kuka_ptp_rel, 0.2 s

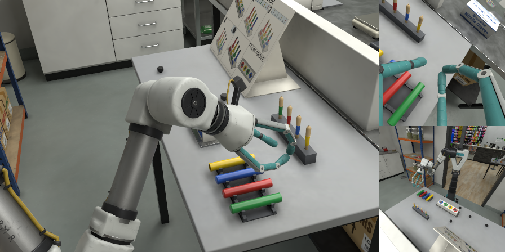R joints 7 31 6 133 19 -91 112, 568 -422 153, 74 -14 -66, -16 -99 3, 22, tips 0 -38 199, 6 4 200, -6 4 200. Torso joints 426. Base. Camera 41 -855 679, 47 68 -56, 80 -60 -6

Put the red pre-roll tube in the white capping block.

PTP_REL {A1 7.91, A2 2.44, A3 -4.86, A4 -4.62, A5 7.18, A6 -10.47, A7 4.71}
GRIP(21.6)
